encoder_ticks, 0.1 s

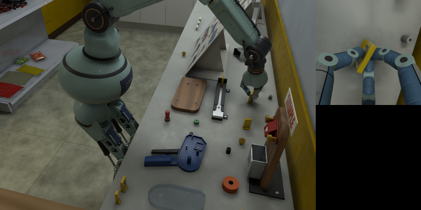R joints 5 50 77 28 42 -8, 620 16 39, 15 29 -94, 94 -33 5, 9, tips 0 -16 147, 11 6 147, -7 5 148. Torso joints 280. Base. Camera 463 -983 704, -20 76 -62, 97 25 0
2109,2622,2921,2372,2523,1962,9,0,-16,147,11,6,147,-7,5,148,280,0,0,2048

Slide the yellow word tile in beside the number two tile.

2109,2621,2921,2371,2523,1963,2,0,5,136,-12,-7,131,15,-9,130,280,0,0,2048
